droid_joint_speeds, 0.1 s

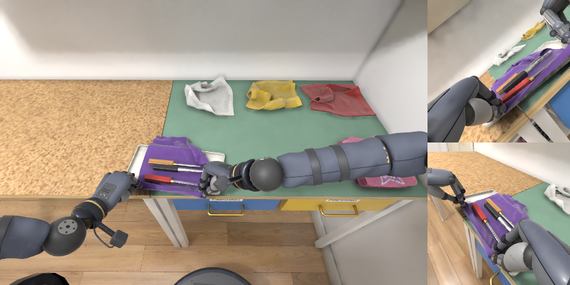R joints 78 30 -113 118 -150 34 -87, 378 58 846, -27 38 -88, 82 57 0, 0, tips 14 40 125, 21 50 125, 4 48 126, -13 47 122, -28 49 109. L joints 55 80 -116 134 -45 -52 114, 379 259 831, 43 -10 -90, -88 19 -44, 0, tips 12 -53 122, 19 -53 126, 2 -48 126, -12 -47 122, -28 -49 109. Torso joints 696. Base. Head 5 52. Camera 125 7 1401, 61 5 -79, 9 -100 0

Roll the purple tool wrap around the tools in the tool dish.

[0.00, 0.00, 0.00, 0.00, 0.00, -0.01, 0.00, 1.00, 0.000, 0.000, 0.000, 0.000, 0.000, 0.000, 0.000, 0.000, 0.000, 0.000, 0.000, 0.000, 0.000, 0.000, 0.000, 0.15, 0.07, 0.06, 0.11, 0.46, 0.17, -0.31, 1.00, 0.000, 0.000, 0.000, 0.000, 0.000, 0.000, 0.000, 0.000, 0.000, 0.000, 0.000, 0.000, 0.000, 0.000, 0.000, 0.000, 0.000, 0.000, 0.00, 0.00, 0.00]
